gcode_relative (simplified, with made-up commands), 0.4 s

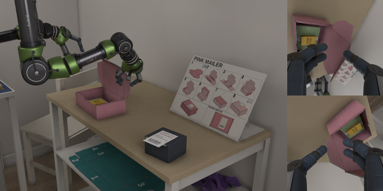R 490 -202 990, 9 57 -82, -82 51 26, 32, tips 0 -25 146, 12 24 147, -12 24 147. L 413 128 1069, 61 -19 -77, 79 23 57, 32, tips 0 25 146, 12 -23 146, -12 -24 147. Base. Camera -299 -1475 1481, 53 77 -35, 82 -57 0

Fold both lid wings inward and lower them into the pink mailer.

T1 G91 G1 X28.1 Y9.3 Z12.6 A-0.7 B-3.1 C11.1 S32.0
T2 G91 G1 X23.5 Y48.2 Z-5.9 A-6.9 B12.7 C-0.6 S32.3
